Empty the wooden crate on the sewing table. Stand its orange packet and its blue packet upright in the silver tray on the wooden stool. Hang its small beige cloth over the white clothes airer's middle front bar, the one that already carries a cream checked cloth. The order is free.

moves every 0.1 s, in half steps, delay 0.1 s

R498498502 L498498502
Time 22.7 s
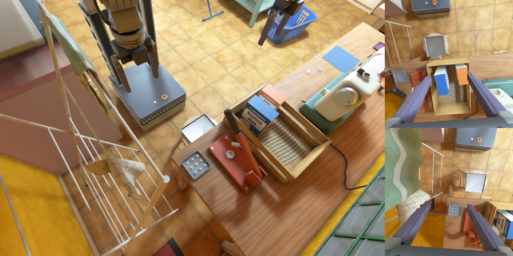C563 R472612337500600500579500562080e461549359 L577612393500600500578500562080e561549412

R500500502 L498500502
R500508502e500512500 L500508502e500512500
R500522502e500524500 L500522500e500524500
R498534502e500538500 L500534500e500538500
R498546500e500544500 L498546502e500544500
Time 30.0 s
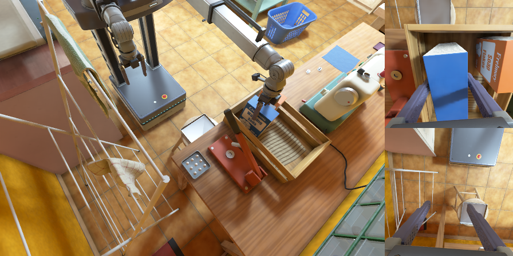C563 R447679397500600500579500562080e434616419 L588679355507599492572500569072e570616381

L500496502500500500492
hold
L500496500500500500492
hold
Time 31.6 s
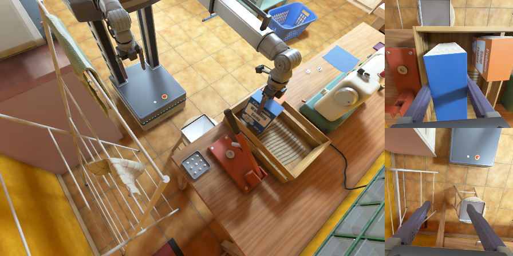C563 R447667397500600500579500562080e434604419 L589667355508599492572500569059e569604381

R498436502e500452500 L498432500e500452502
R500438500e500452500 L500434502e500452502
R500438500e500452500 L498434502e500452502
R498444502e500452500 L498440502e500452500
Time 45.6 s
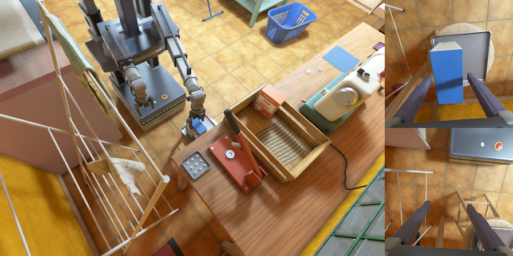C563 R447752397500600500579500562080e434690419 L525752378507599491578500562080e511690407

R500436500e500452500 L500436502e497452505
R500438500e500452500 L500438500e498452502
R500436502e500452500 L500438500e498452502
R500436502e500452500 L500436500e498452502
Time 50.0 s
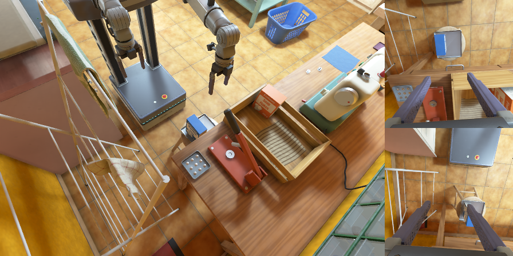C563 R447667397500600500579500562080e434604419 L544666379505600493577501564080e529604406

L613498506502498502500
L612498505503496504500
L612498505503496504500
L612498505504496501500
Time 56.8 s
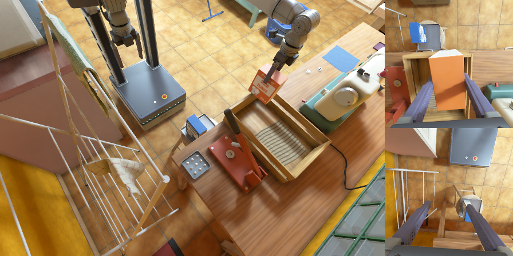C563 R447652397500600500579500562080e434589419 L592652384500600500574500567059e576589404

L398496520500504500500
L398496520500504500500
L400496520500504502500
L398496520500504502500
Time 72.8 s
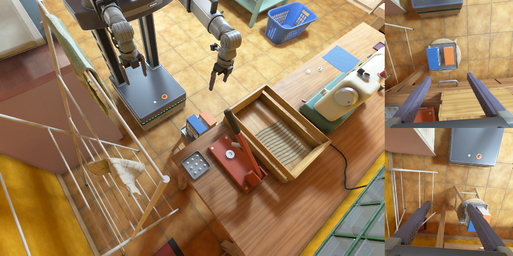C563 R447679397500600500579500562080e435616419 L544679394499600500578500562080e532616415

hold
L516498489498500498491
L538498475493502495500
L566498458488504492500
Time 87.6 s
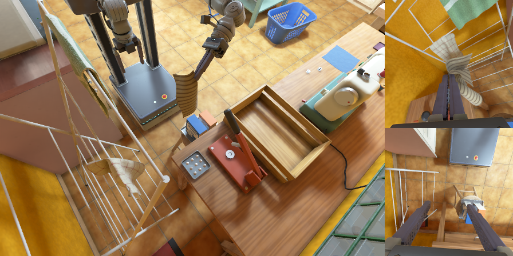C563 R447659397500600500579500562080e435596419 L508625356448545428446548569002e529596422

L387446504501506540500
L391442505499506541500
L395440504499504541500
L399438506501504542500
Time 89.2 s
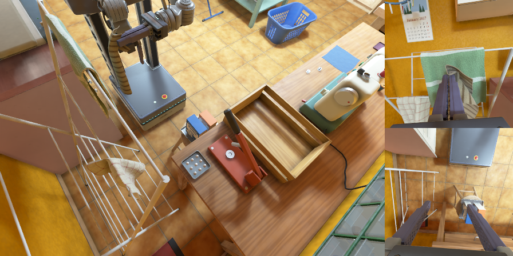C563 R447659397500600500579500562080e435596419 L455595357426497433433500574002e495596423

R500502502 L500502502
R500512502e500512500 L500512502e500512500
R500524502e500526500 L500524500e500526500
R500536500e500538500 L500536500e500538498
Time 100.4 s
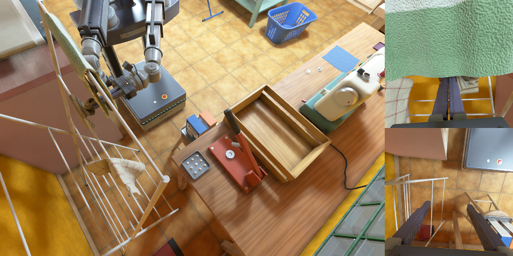C563 R410706384500600500579500562080e407643409 L424640334426494433433500574002e470643401

L451434462480500524500
L448436460479500522500
L448440460481500522500
L451454462487498517500
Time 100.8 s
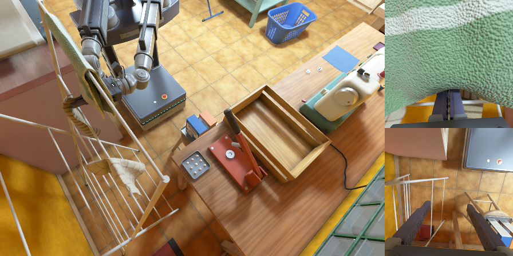C563 R410706384500600500579500562080e407643409 L415627326428474436434500575002e460643391

L455474465
L470506479504500497500
L486530490510500488500
L498536500512500486500
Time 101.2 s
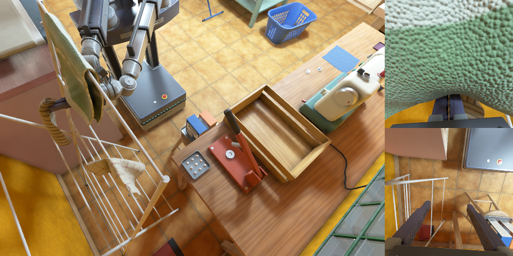C563 R410706384500600500579500562080e407643409 L406622319430466437433499574002e451643384

L502526502508500490500
hold
hold
hold
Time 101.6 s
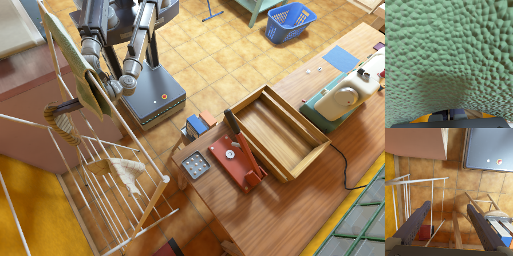C563 R410706384500600500579500562080e407643409 L405628319428475435433500574002e452643385

L500498502500500500500
hold
hold
L502498502
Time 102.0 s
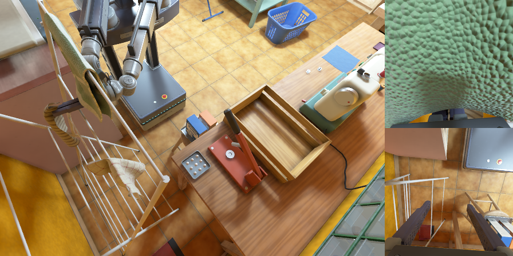C563 R410706384500600500579500562080e407643409 L405628319428475435433500574002e452643385

hold
hold
hold
hold
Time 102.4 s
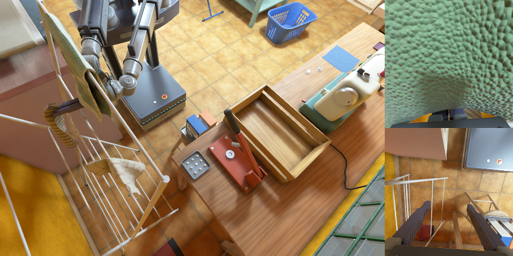C563 R410706384500600500579500562080e407643409 L405628319428475435433500574002e452643385

hold
hold
hold
hold
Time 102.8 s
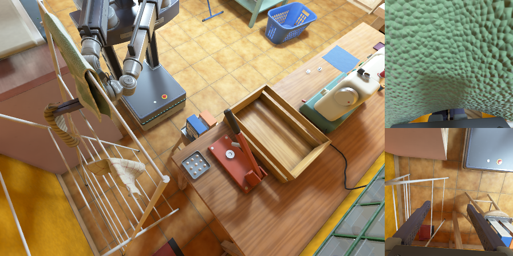C563 R410706384500600500579500562080e407643409 L405628319428475435433500574002e452643385

hold
hold
hold
hold
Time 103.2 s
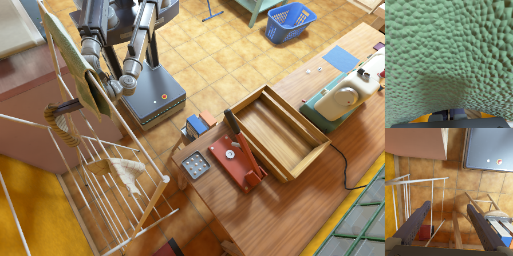C563 R410706384500600500579500562080e407643409 L405628319428475435433500574002e452643385

hold
hold
hold
hold
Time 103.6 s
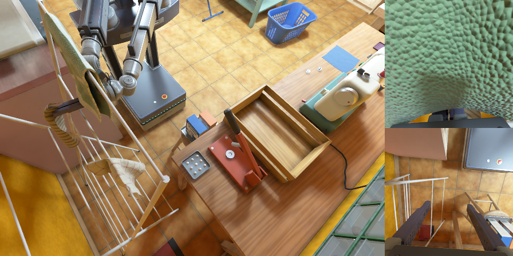C563 R410706384500600500579500562080e407643409 L405628319428475435433500574002e452643385

hold
hold
hold
hold
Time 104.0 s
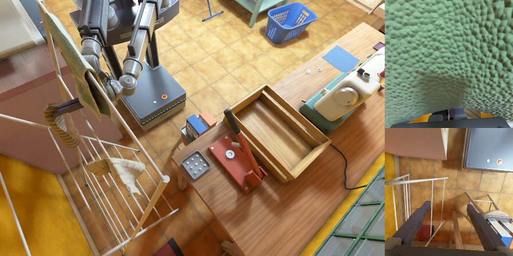C563 R410706384500600500579500562080e407643409 L405628319428475435433500574002e452643385

hold
hold
hold
L512502508502500500500
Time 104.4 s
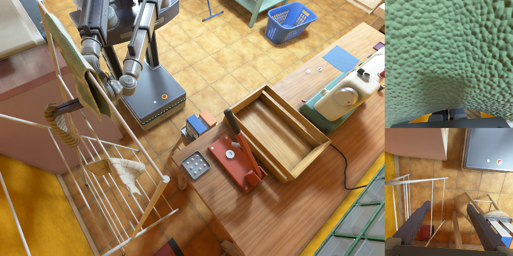C563 R410706384500600500579500562080e407643409 L405628319428475435433500574002e452643385

L522508519504500497500
L536514530505500493500
L545518537507500493500
L552518540507500493500
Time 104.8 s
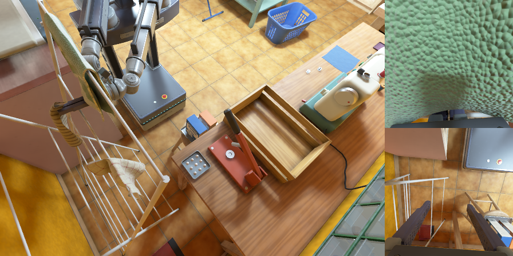C563 R410706384500600500579500562080e407643409 L409630322428478435433500574002e455643388

L554516541505500493500
L552520542507500493500
L549528538510500490500
L540540533514500485500
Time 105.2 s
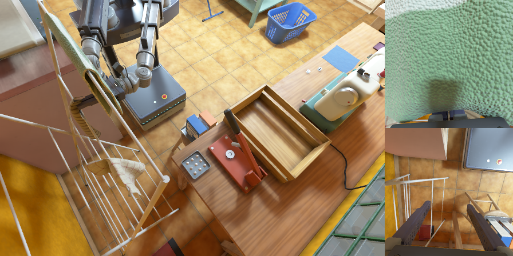C563 R410706384500600500579500562080e407643409 L419634330427485434433500574002e465643396

L533552527515500481500
L522556519517500481500
L512554508517500481500
L505540503514500485500
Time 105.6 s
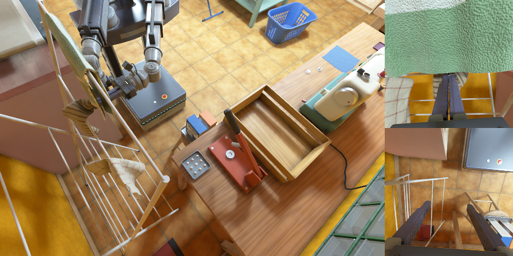C563 R410706384500600500579500562080e407643409 L426643335426499433433500574002e471643402

L502526502508500490500
hold
hold
hold
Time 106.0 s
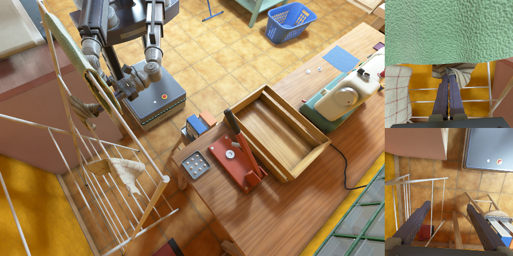C563 R410706384500600500579500562080e407643409 L426649335426509433433500574002e471643402

hold
hold
hold
hold
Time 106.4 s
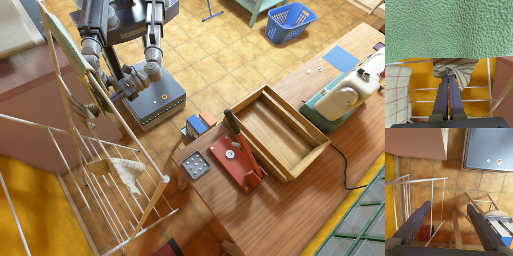C563 R410706384500600500579500562080e407643409 L426649335426509433433500574002e471643402

hold
hold
hold
hold
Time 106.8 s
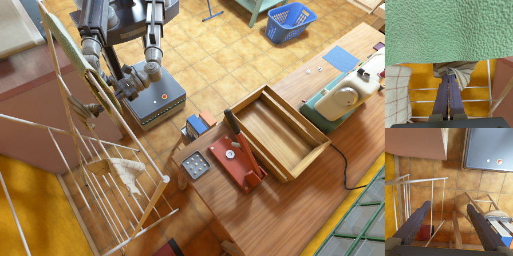C563 R410706384500600500579500562080e407643409 L426649335426509433433500574002e471643402

hold
hold
hold
hold
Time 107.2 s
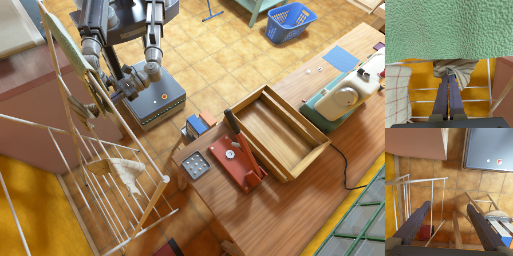C563 R410706384500600500579500562080e407643409 L426649335426509433433500574002e471643402

hold
hold
hold
hold
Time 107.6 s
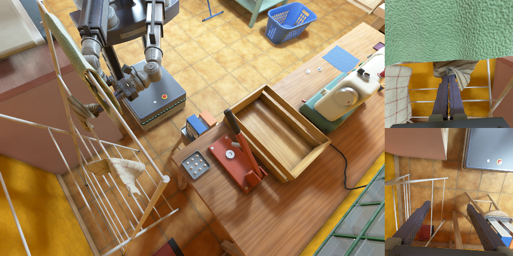C563 R410706384500600500579500562080e407643409 L426649335426509433433500574002e471643402

hold
hold
hold
hold
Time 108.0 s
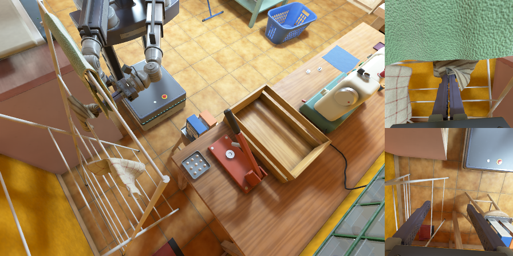C563 R410706384500600500579500562080e407643409 L426649335426509433433500574002e471643402

hold
hold
hold
hold
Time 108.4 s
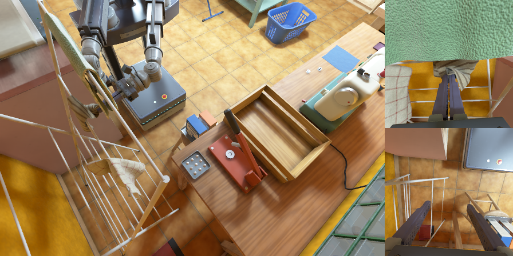C563 R410706384500600500579500562080e407643409 L426649335426509433433500574002e471643402

hold
hold
hold
hold
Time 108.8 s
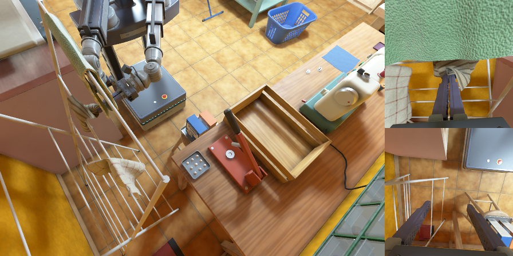C563 R410706384500600500579500562080e407643409 L426649335426509433433500574002e471643402

hold
hold
hold
hold
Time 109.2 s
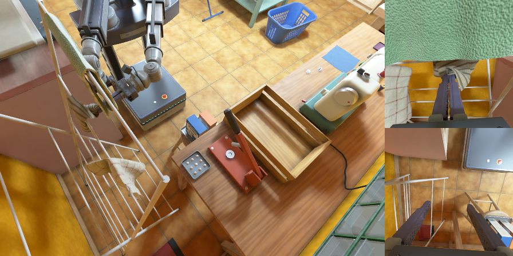C563 R410706384500600500579500562080e407643409 L426649335426509433433500574002e471643402

hold
L500498502500500500530
hold
hold
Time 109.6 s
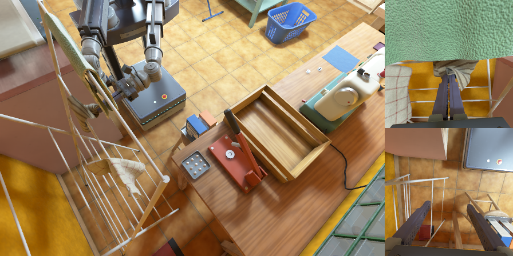C563 R410706384500600500579500562080e407643409 L426649335426509433433500574002e471643402

hold
hold
hold
hold
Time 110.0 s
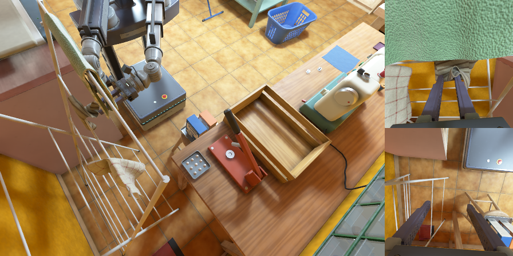C563 R410706384500600500579500562080e407643409 L426649336426509433433500574028e471643402

hold
hold
hold
hold
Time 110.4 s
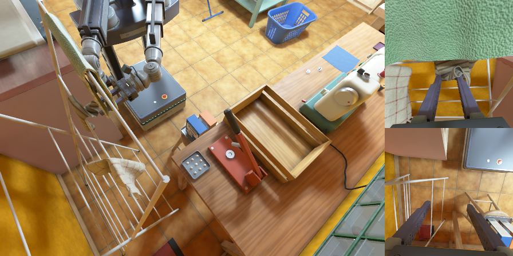C563 R410706384500600500579500562080e407643409 L426649336426509433433500574032e471643402

hold
hold
hold
hold
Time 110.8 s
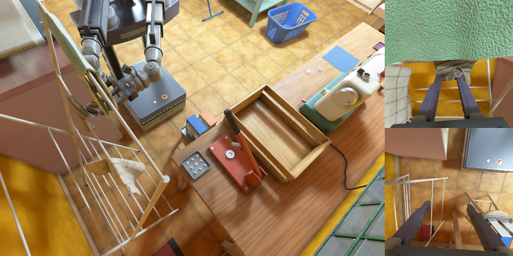C563 R410706384500600500579500562080e407643409 L426649336426509433433500574032e471643402

hold
hold
hold
L509508506504500497500
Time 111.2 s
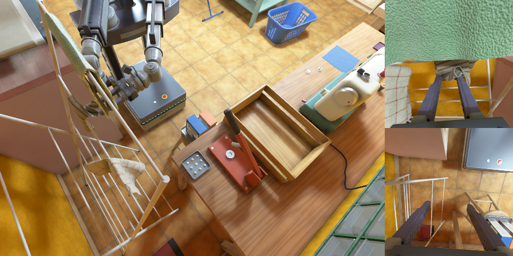C563 R410706384500600500579500562080e407643409 L426649336426509433433500574032e471643402

L521518515507500493500
L535528526510500490500
L545532535510500488500
L552530542510500488500
